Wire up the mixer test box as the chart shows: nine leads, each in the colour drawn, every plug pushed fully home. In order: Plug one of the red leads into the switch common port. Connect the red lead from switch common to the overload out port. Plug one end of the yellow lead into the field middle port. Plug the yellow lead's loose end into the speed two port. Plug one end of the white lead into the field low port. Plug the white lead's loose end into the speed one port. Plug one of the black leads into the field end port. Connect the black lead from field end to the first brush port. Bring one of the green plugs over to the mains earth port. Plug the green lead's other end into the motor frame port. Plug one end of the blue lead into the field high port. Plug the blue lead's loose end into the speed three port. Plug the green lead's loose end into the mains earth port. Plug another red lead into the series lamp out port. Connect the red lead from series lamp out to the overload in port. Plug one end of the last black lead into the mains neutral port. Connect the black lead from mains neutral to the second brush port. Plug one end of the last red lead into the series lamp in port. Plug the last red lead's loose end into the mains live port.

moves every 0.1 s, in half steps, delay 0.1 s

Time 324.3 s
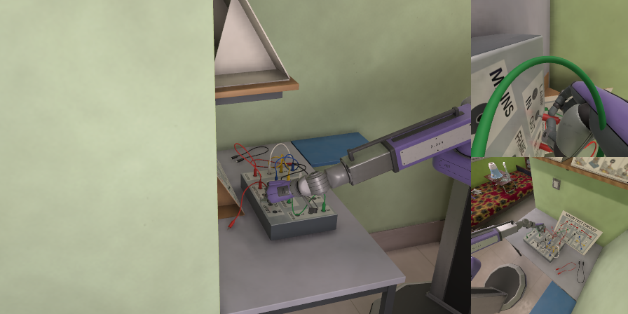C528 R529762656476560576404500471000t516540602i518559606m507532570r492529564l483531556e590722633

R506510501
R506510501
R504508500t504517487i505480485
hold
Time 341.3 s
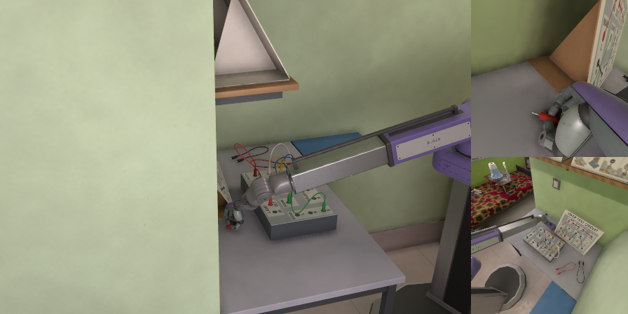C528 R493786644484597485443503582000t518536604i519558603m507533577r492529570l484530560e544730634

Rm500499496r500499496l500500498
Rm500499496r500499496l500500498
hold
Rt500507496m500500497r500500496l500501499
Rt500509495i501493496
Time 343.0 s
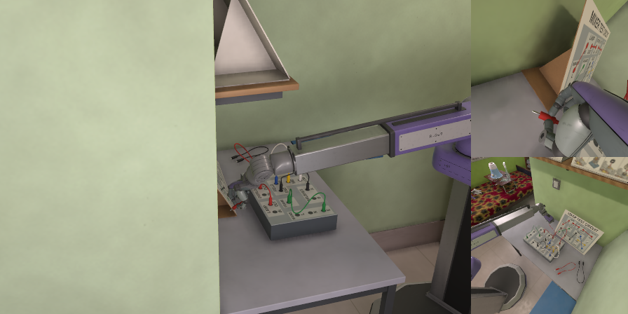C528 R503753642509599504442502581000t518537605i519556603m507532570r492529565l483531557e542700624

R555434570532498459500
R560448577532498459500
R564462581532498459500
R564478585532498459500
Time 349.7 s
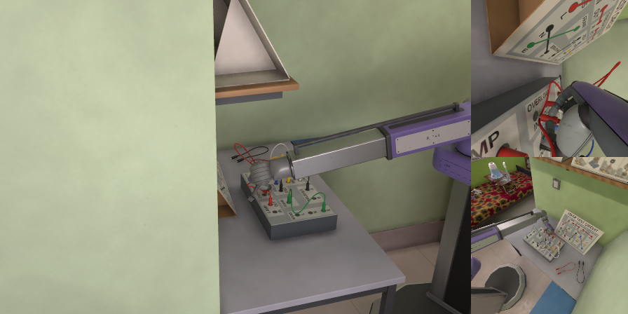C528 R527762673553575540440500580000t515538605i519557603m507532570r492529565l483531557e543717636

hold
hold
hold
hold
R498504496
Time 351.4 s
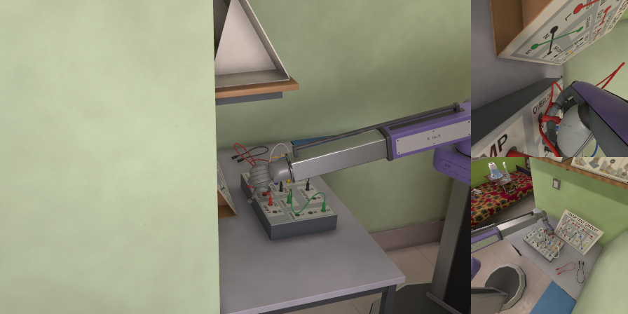C528 R526764672552576539440499580000t513538604i519557603m507532570r492529565l483531557e543719635

R502518500
hold
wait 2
R502518502
R504520502
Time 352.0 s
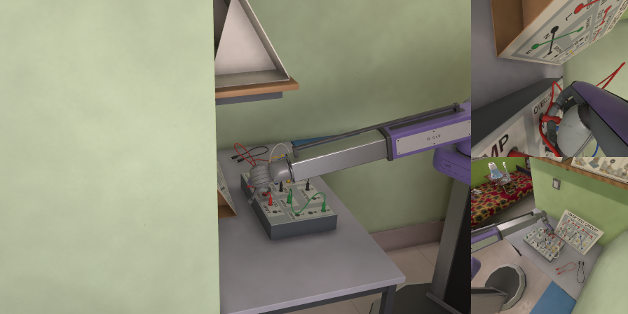C528 R526765672552576540440499580000t513538603i519557603m507532570r492529565l483531557e543719635

hold
hold
hold
hold
R502518502
hold
hold
R502520502
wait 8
R502504500
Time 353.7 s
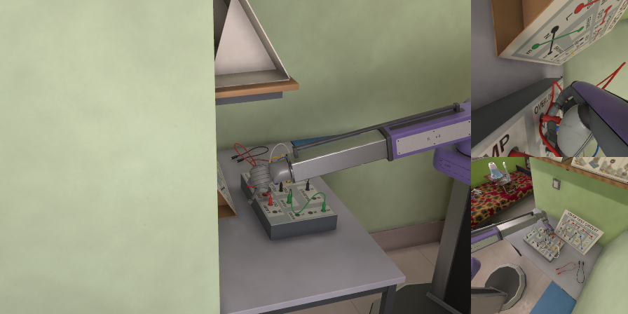C528 R526765672552576540440499580000t513538603i519557603m507532570r492529565l483531557e543720635

R502490500
R502478500
R502470500
R502464500
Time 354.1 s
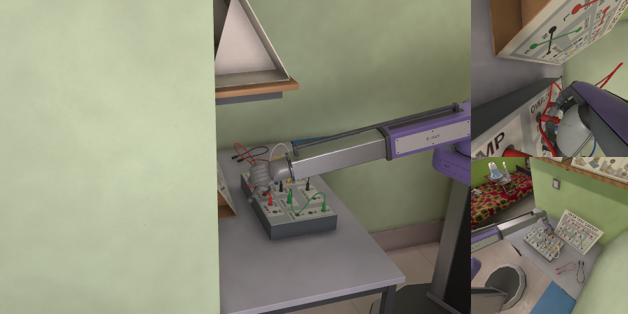C528 R526762672553575540440500580000t515538604i519557603m507532570r492529565l483531557e543716635

R498464498
R489464489500494500500
R480466476500488500500
R473468469500484500500
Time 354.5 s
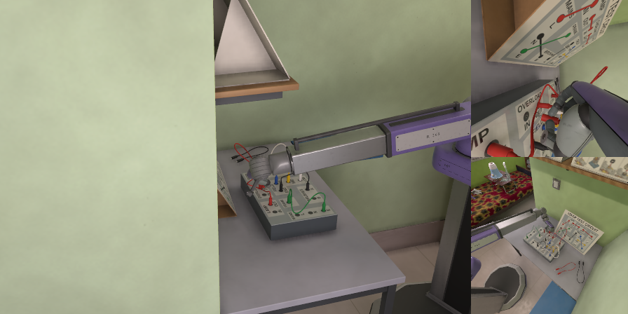C528 R524755670551575542437500578000t516538604i519557603m507532570r492529565l483531557e543710633

R471468469500484500500
R473468471500484500500
R477470471500484500500
R484480482
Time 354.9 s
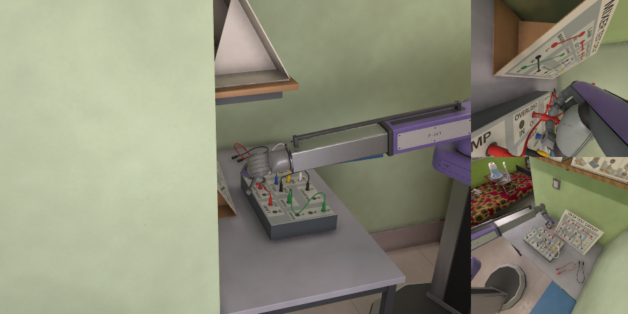C528 R517748663546575548428500569000t516538604i519557603m507532570r492529565l483531557e541705627

R495492493500496502500
hold
hold
hold
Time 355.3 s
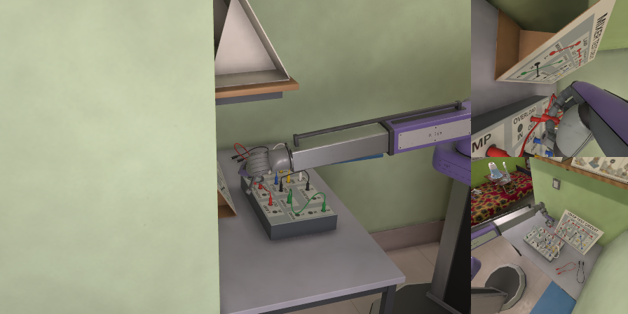C528 R517747663545575548427500568000t516538604i519557603m507532570r492529565l483531557e541704626

hold
hold
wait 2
R505520507
R507542509
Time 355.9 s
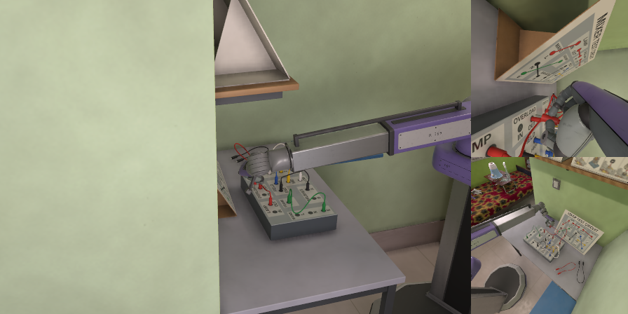C528 R517750663545575548427500569000t516538604i519557603m507532570r492529565l483531557e541705627

R507552509
R509546509
R515534514500504500500
R520520518500508500500
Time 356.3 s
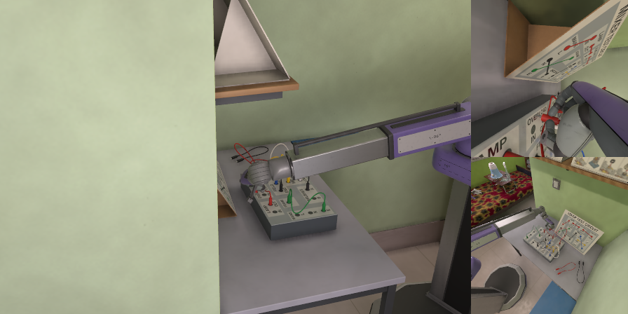C528 R519759665545575548428500569000t516538604i519557603m507532570r492529565l483531557e542714629

R524512523500512500500
R528504525500514500500
R528500525500514500500
R526498525500514500500
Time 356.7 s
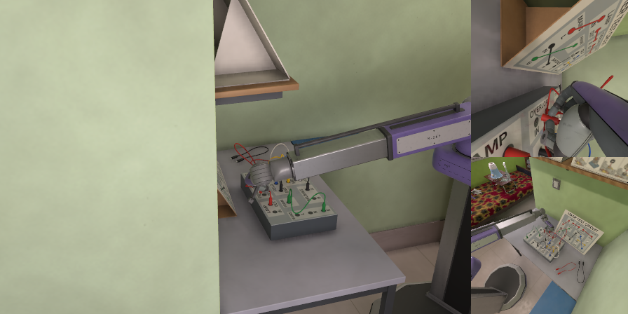C528 R524760669549575543434499575000t516538604i519557603m507532570r492529565l483531557e544715633

R522498522500512500500
R516498516500510500500
R511498509
R504498502500502500500
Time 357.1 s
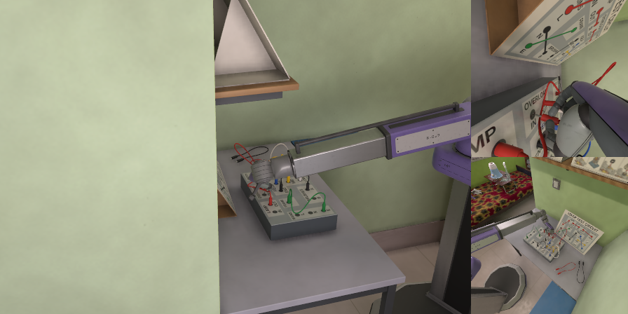C528 R527760673552575540440499580000t516538604i519557603m507532570r492529565l483531557e545715636

R502498500
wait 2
R510500503
R519502508
R527500511
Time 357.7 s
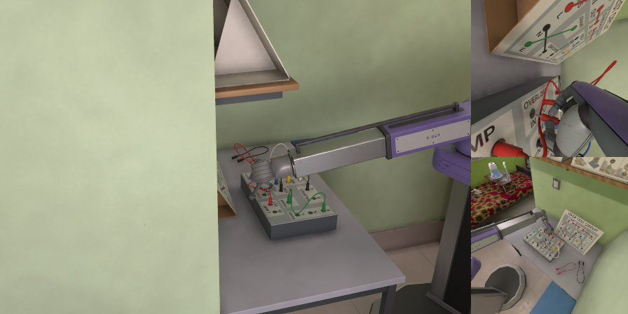C528 R528761673552575540440499580000t516538604i519557603m507532570r492529565l483531557e546716636

R529498511
R527498509
R523498508
R516498506
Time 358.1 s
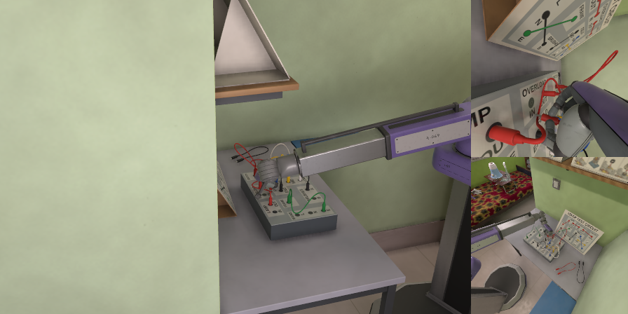C528 R534761675552575540440499580000t516538604i519557603m507532570r492529565l483531557e551715638

Rt504517488i504485489
R488498497t503513492i502489493m500500499r499500498l500500499
R473496491t503509495i502492495
R463496486
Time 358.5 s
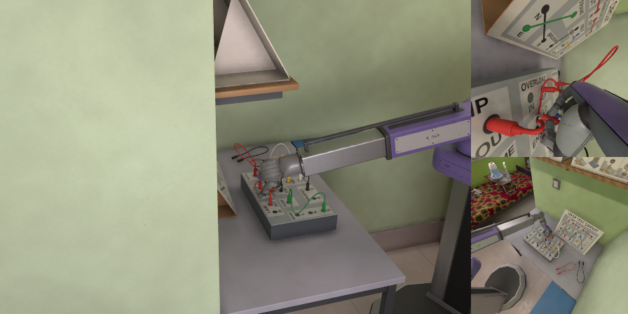C528 R532761675552575540440499580000t516538604i521557603m507532569r492529564l483531556e549715638

R467496487l501500501
R479498492r500500499
hold
hold
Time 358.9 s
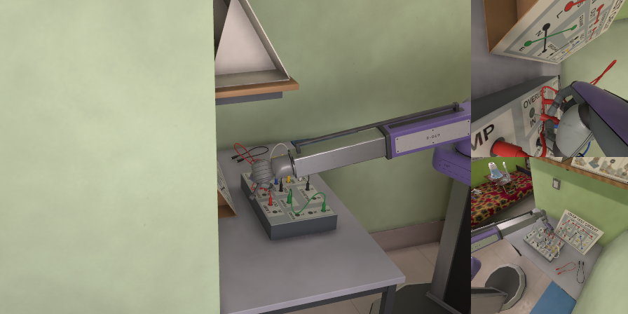C528 R527760673553575540440500580000t517537604i521557603m507532569r492529564l483531556e544715636

hold
R502498502
R504498504
R504502504
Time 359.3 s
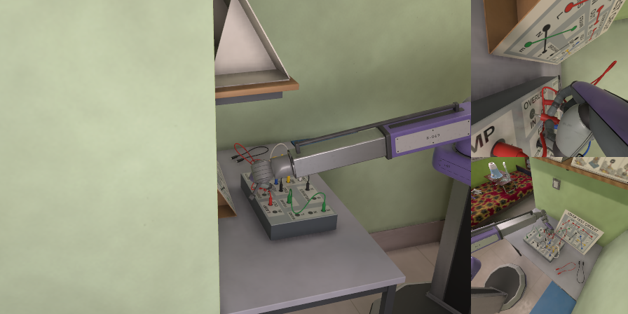C528 R528760673552575540440499580000t517537604i521557603m507532569r492529564l483531556e545715636

R502506502
R500508500
R500508500
R500504500
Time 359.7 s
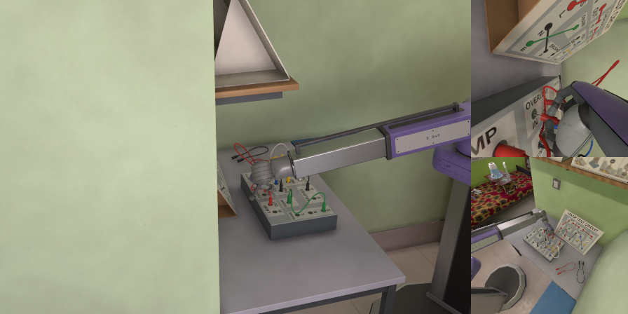C528 R527762673552575540440499580000t517537604i521557603m507532569r492529564l483531556e545717636

R498502498
R496502498t502511493i500490494m500500501
R496504496t503513492i501488493
R496504496t503515490i500487491
